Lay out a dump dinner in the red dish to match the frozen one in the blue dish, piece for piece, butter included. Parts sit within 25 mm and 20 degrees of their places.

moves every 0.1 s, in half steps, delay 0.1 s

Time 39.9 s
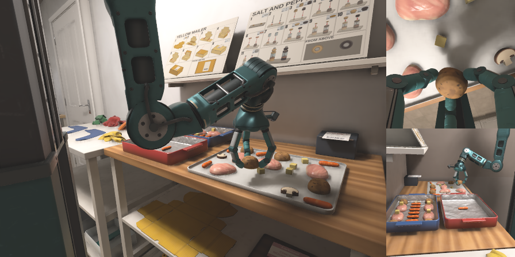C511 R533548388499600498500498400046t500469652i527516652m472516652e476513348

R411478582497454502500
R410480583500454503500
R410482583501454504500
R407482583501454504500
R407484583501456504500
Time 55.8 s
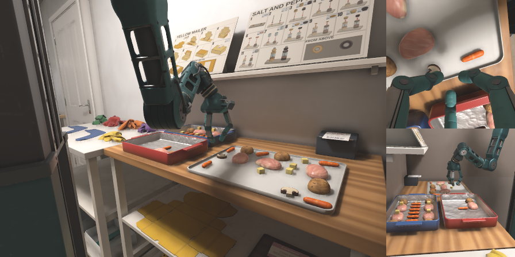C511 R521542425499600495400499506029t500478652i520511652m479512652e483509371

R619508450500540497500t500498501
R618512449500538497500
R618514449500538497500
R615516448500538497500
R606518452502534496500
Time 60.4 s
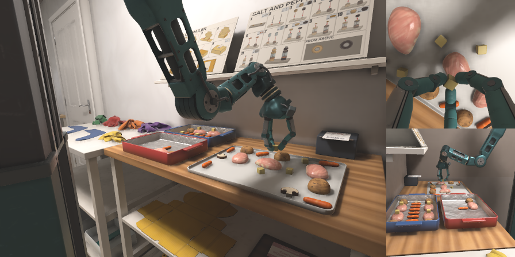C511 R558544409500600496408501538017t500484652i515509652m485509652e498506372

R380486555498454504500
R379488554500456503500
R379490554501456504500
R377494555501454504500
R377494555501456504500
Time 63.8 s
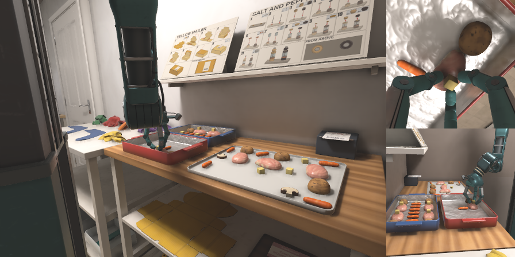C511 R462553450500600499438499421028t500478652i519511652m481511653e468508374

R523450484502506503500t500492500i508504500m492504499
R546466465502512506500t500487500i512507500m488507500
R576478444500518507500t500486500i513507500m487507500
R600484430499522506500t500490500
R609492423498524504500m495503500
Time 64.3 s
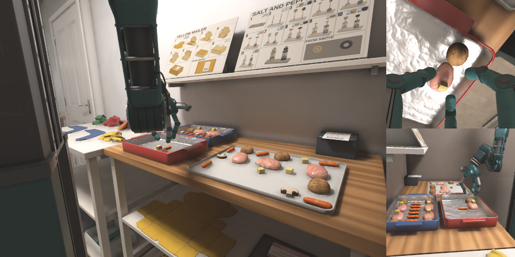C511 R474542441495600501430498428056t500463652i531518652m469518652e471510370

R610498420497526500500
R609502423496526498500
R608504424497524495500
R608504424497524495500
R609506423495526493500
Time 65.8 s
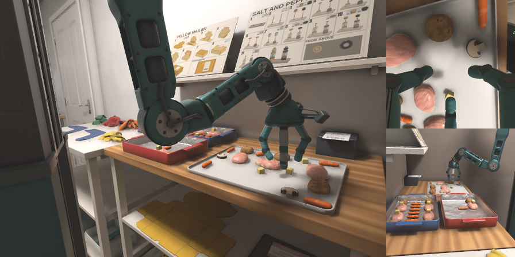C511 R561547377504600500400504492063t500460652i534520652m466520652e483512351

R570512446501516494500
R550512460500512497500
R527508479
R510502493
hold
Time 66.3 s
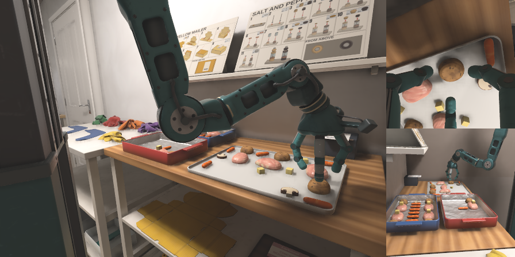C511 R575549366506600501400506503063t500460652i534520652m466520652e492511352

hold
R500526503502504499500
R498552504
R497554502500502500500
R500540500
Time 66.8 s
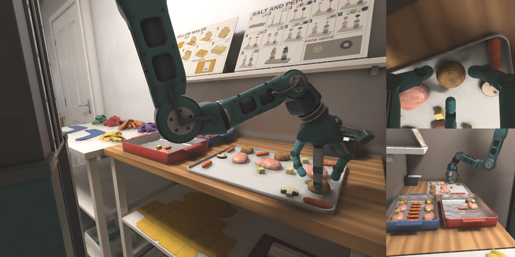C511 R575557366507600501400507505063t500460652i534520652m466520652e490511351

R500522500
hold
Rt500505500i497498501m504498500
hold
Rt500505500
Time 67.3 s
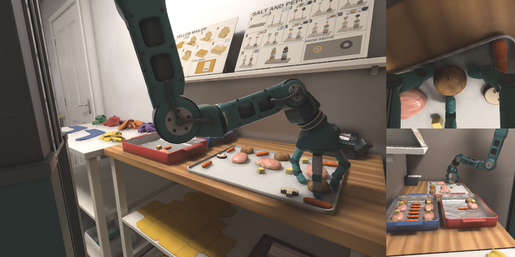C511 R575560366507600501400507505058t500464652i533519652m468519652e489511351

Rt500505500i497498501m504498500
Rt500505500i497498501m504498500
Rt500505500m504498500
Rt500505500i496498500m504498500
Rt500505500m504498500
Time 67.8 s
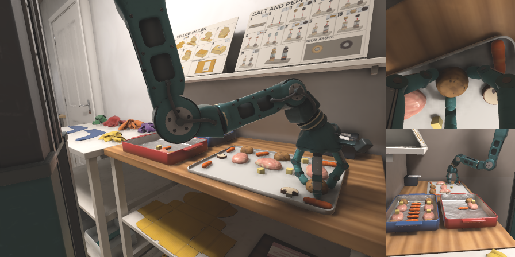C511 R575559366507600500400507505050t500470653i532519652m472516652e490511351

Rt500499500i496498500m499500500
Rt500501499i499500500m501500499
Rt500505498i495497499m505497498
Rt500509497i492495498m510494497
Rt500508498
hold
R501502502
R501498502
R501488502
R500472500
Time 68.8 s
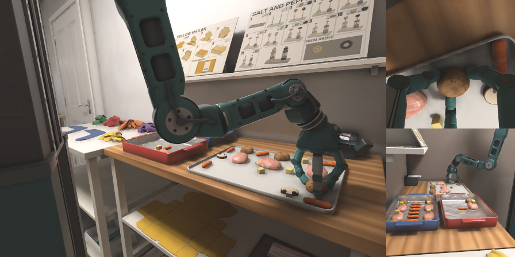C511 R575559366507600501400507505045t500473652i531518652m474515652e490511351

R500460500
R498456501
R498466501
R500484500
hold
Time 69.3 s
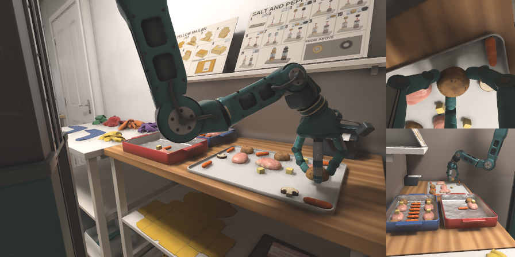C511 R575550366507600501400507505045t500473652i531518652m474515652e491511352

hold
hold
R477494526500488497500
R452490556502474496500
R430486581504466495500
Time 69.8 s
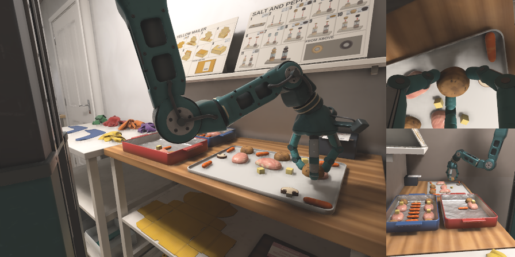C511 R572549370508600502400508499045t500473652i531518652m474515652e489511352

R419484594504462495500
R414486600505462494500
R414486600507462495500
R416486599506462498500
R416488599507462500500
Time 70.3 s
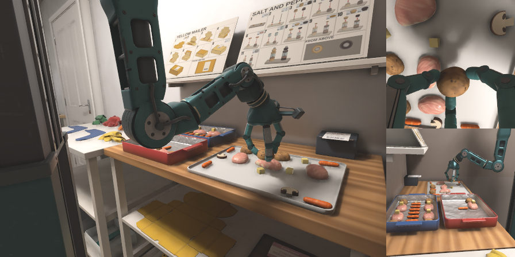C511 R547545398512599510408514462045t500473652i531518652m474515652e475513348

R414488600507462500500
R414488600507462500500
R414490600507464500500
R414490600506464501500
R414490600504464499500
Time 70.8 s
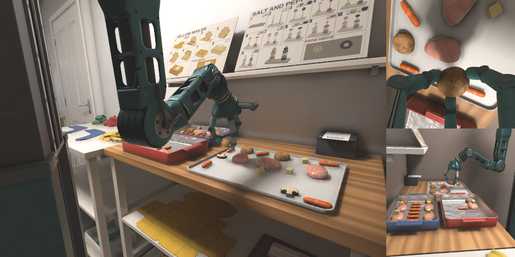C511 R526542423509598517425518437045t500473652i531518652m474515652e475513349

R414492600504466499500
R414494600504468499500
R412494601504468499500
R411496600502468499500
R411500600502470499500
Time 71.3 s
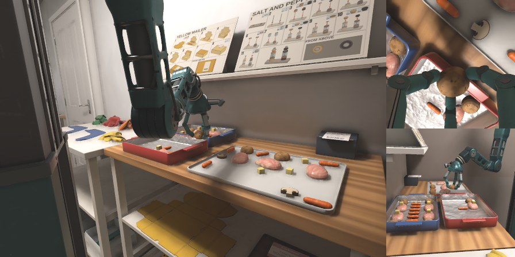C511 R500541452504598522451521416045t500473652i531518652m474515652e478511364

R411502600500472497500
R411504600500472497500
R411506600500472497500
R413506598500472497500
R411508600499474496500
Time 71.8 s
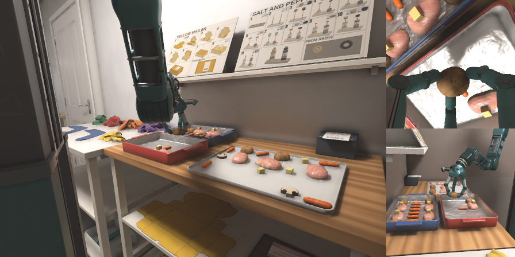C511 R478542476502598521473521406045t500473652i531518652m474515652e475506381

R412510597498474497500
R417510590498474497500
R427510581498478497500
R447512557499484496500
R470516534500488497500
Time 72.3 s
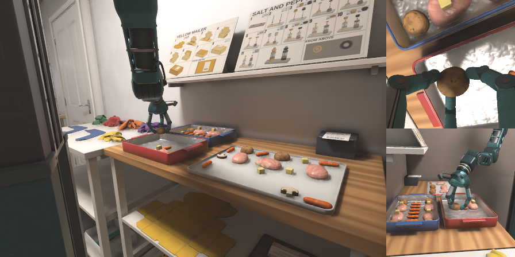C511 R456545499501598519495519402045t500473652i531518652m474515652e466491404

R487534516
R496548508
R497546502
R497534502
R498522501
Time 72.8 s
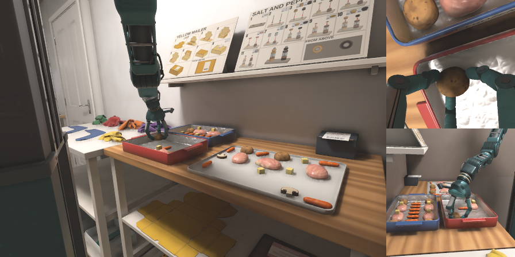C511 R453555503501598519499519402045t500473652i531518652m474515652e463483412

R501514502t500505498i494497498m506497498
R500508500500500500500t500502500i498499500m502499500
Rt500499500i501500500m499500500
Rt500499500i501501500m499501500
Rt500498500i502501500m499501500
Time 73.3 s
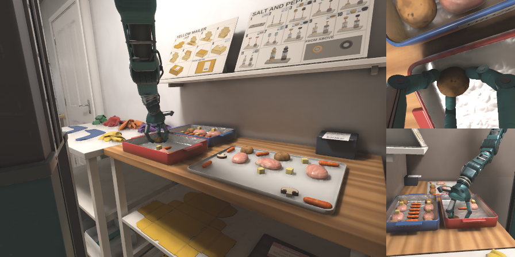C511 R453558503501598519499519402048t500471653i532518652m473516653e463479415

R502500499t500497500i502501500m498501500
Rt500491500i505503500m495503500
Ri503502500
Ri501501500
Ri499499500m498501500
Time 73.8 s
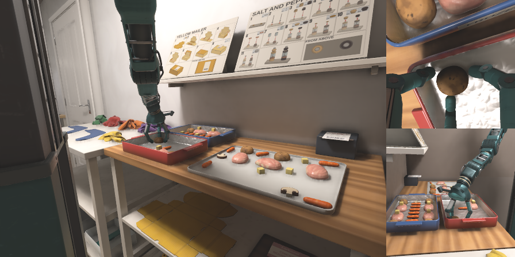C511 R453558503501598519499519402060t500463653i535520652m468518652e463480415

Ri497498500
Ri498499500
hold
hold
R502482499
R503462498
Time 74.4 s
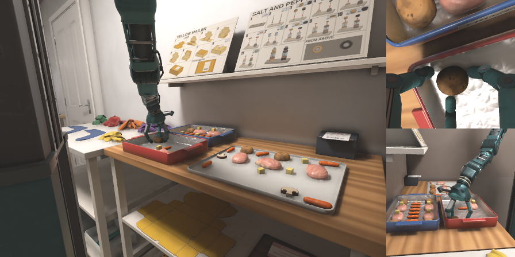C511 R453557503501598519499519402059t500462653i533519652m467519652e463480415

R504448495
R507444493500502500500t500503500i498499500m502499500
R518456485501512504500t500505500i496498500m504497500
R537474469501524509500t500505500
R562484446502538513500t500505500i496498500m504498500
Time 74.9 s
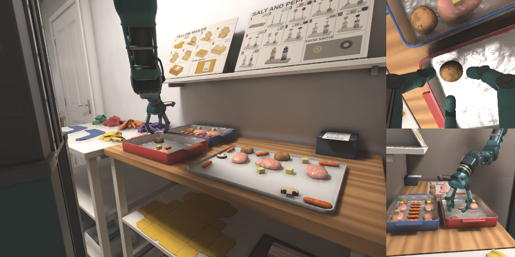C511 R457545499500598520490520402052t500466653i530518652m470517652e466490405

R583484427502550516500i496498500m504498500
R593484417500556514500t500501500i499500500m501500500
R595486416499556513500t500504499i496498499m505497499
R595490416496558512500t500501500i499499500m501499500
R595492416495560511500t500503499i497499499m503498499
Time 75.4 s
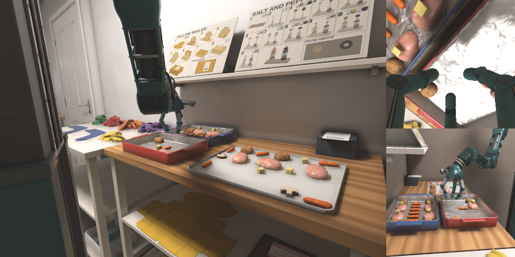C511 R479541480496598522446516417043t500471652i527515652m474515652e473501390

R593494417494562509500t500499501i500500501m499501501
R592496415493564507500
R592502415490566507500
R592508415490566507500t500499500
R590516417487566506500
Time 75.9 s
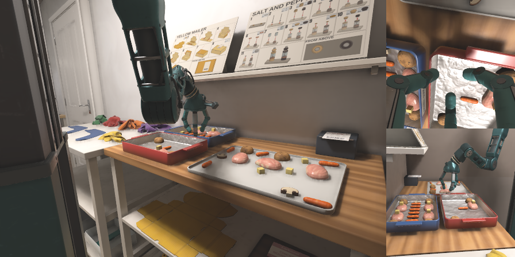C511 R504540456499598517408506461044t500470653i526515653m474515653e479507379

R585524420485566506500
R572530429483560504500
R559532441482552503500
R545528456484540502500
R531522468488528501500
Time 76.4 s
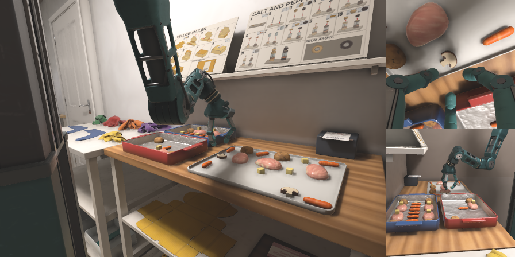C511 R523547437500600504401499514044t500470653i526515653m474515653e484507376

R516512484493514500500
R504504495
hold
hold
R500526500500496500500t500501500i499499500m501499500
R500550500500494500500
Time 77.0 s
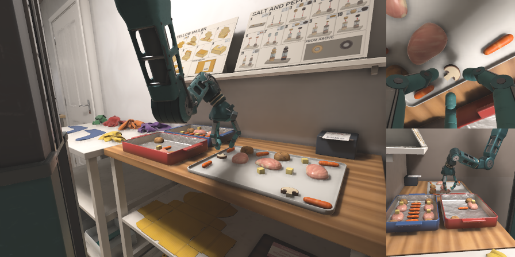C511 R526550434500600500403500523044t500470653i526515653m474515653e486507377

R500552500500496500500
R498538501
R498520501
R500506500
Rt500504500i497499500m502499500
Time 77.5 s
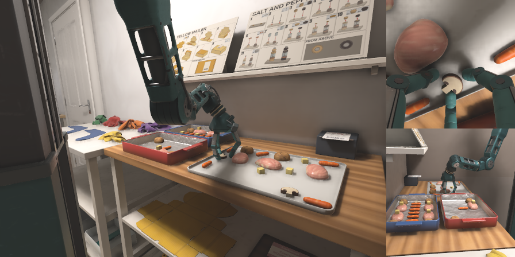C511 R526560434500600500402500521041t500471653i525515653m476514652e485507376

Rt500506500i496497500m504497500
hold
Rt500506500i496497500m505497500
Rt500506500i496498500m504497500
Rt500506500i498499500m501500500
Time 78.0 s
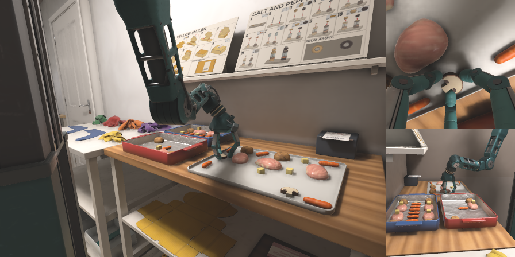C511 R526560434500600500402500521031t500477653i522512653m480512653e485507376

Rt500503498i496498498m504498498
Ri495497498m505497498
hold
hold
Rt500503499
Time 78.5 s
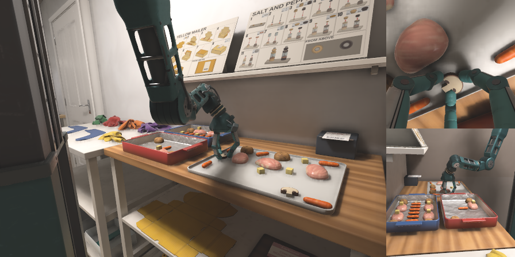C511 R526560434500600500402500521029t500478652i521512652m481511652e485507376

R499498498
R499492498
R500480500
R500468500
R500460500
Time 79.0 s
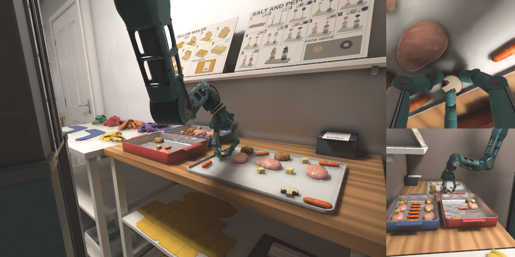C511 R526557434500600500402500521028t500478652i520512652m481511653e485507376

R500458500
R500474500
R500490500
hold
hold
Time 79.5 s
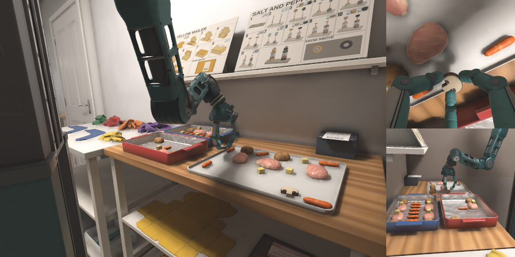C511 R526550434500600500402500520028t500478652i520512652m481511653e486507377

R500490527505518497500
R499478557511538495500
R497470590517552493500
R494468609522562489500
R491470612524564488500
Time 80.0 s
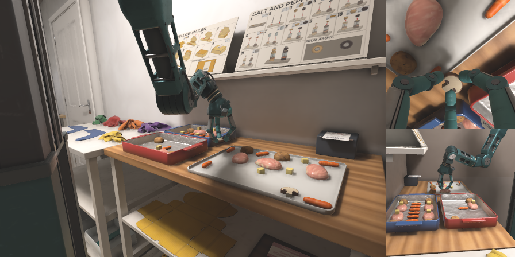C511 R525545448506599509413501549028t500478652i520512652m481511653e487502387

R488476601524560488500t500502499i496499498
R487482585525558490500
R485488572525558490500
R480494558523558491500i496499499m505498498
R478498545521558492500
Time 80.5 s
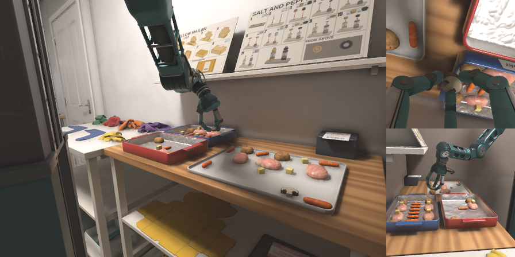C511 R522540473525594522452493587028t500478652i520512652m481511653e487485409

R473500531523560494500
R469498522522562497500
R466498511522566499500
R466496504523570501500
R463498497521572502500i496499499
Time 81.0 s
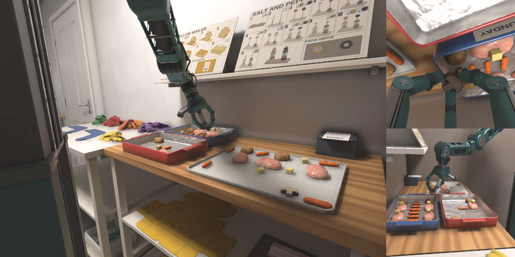C511 R514540479542589520507475597028t500478652i520512652m481511653e484472420

R463500492520574503500i496499499
R461500486516574506500i496499499
R462504481515574507500i496499499
R462508473515576507500i496499499
R462508468514576510500i496499498
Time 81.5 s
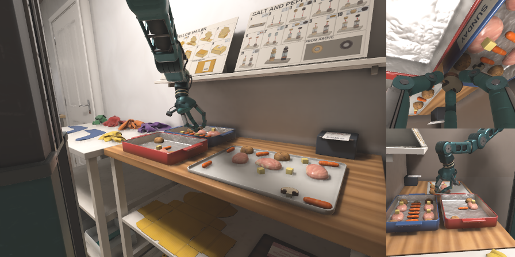C511 R504540476547588503567463564028t500478652i520512652m481511653e482471421

R463510458512574514500i496499498m505497497
R464512449512572516500i496499498
R465514439514572520500i496499499
R465514434513570522500i496499499
R470512433515564524500i496499499
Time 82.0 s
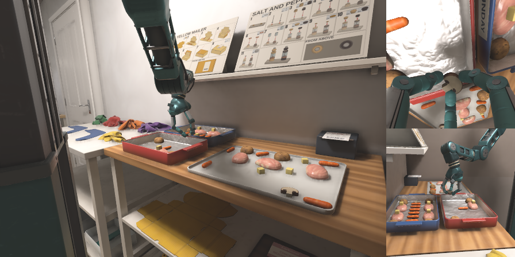C511 R493544462529595487596471502028t500478652i520512652m481511652e483488407

R474510440515558524500i496499499
R482512454511544519500i496499499
R489516471508530514500i496499499
R495534489i496499499
R499550498501504502500i496499499
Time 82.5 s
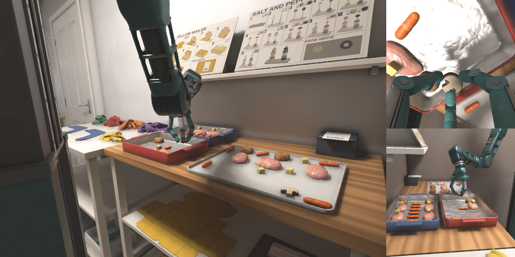C511 R487548450506599490591490460028t500478652i520512652m481511652e484503387

R501548502i495499498
R501536502i495499498
R500522500i495499498
R500514497t500502500i497499499m504498499
R502508499t500501500i499500500m501499500
